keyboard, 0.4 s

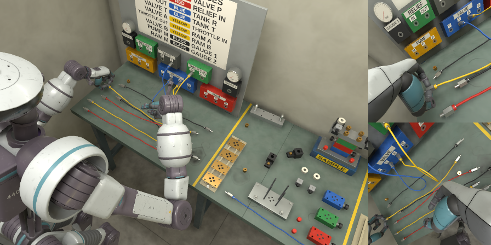R -160 1100 887, -83 41 38, 49 86 14, 16, tips 21 33 154, 23 83 155, 9 54 93. L -424 1223 1164, 8 99 7, -60 11 -79, 1, tips 25 -42 133, 27 -72 135, 9 -55 85. Base. Camera 2067, 1 80 59, 100 -2 0

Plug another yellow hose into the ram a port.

R> x1 L> d38 r19 s57 i5 e7 l6 x1 thumb 0 -4 -1 index 1 3 -2 middle 0 0 -3
